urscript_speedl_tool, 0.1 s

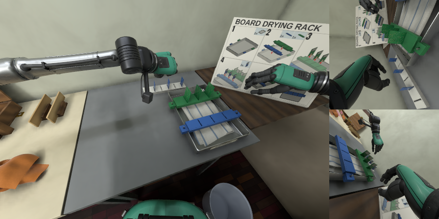R 326 264 329, -38 79 48, -77 -56 31, 20, tips 15 29 124, 23 64 125, 6 64 125, -10 40 66, -21 39 59. L -3 257 411, -12 71 69, -97 7 -24, 9, tips 15 -29 125, 15 -64 126, 6 -43 74, -10 -40 66, -22 -39 59. Base. Head 1 32. Camera 370, -1 76 65, 100 1 0

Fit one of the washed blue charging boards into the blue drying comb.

speedl(in_tool([0.000, 0.000, 0.000, 0.00, 0.00, 0.00]), a=5) # right
rq_move(201) # right
set_thumb([0.000, 0.000, 0.000]) # right
set_index([0.000, 0.000, 0.000]) # right
set_middle([0.000, 0.000, 0.000]) # right
set_ring([0.000, 0.000, 0.000]) # right
set_little([0.000, 0.000, 0.000]) # right
speedl(in_tool([0.016, 0.137, 0.125, 0.00, 0.00, 0.00]), a=5) # left
rq_move(230) # left
set_thumb([0.000, 0.000, 0.000]) # left
set_index([0.000, 0.000, 0.000]) # left
set_middle([0.000, 0.000, 0.000]) # left
set_ring([0.000, 0.000, 0.000]) # left
set_little([0.000, 0.000, 0.000]) # left
set_base([0.000, 0.000, 0.00])
set_head([0.00, 0.00])
